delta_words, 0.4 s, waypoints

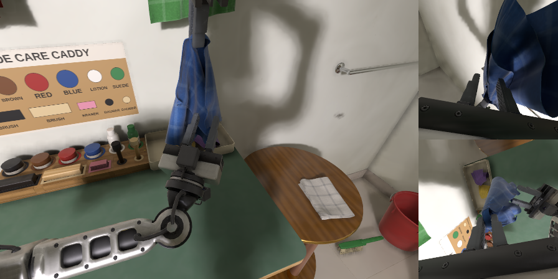R -22 69 396, -12 93 35, 31 37 -88, 13. L -8 224 360, 25 -47 85, -96 0 29, 32. Base. Head -10 37. Camera 1265, 0 60 80, 100 0 0

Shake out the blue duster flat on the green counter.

R right 0 close 3 L right 0 close 14 B500500500 E500500
